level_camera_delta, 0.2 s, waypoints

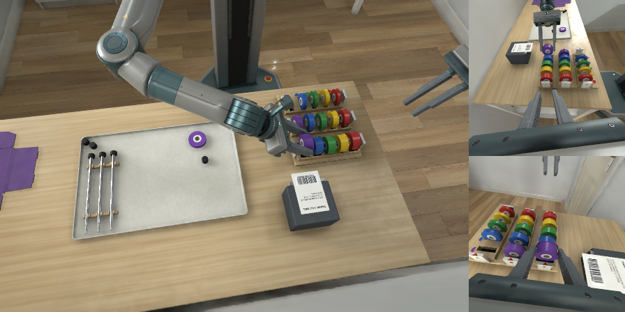R 216 708 383, 73 68 11, 15 0 -99, 55. L 499 620 450, -63 74 -22, -32 0 95, 28. Base. Camera 786, 2 90 43, 100 -2 0

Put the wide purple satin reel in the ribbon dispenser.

R503509501500500499490 L500500500 B500500500
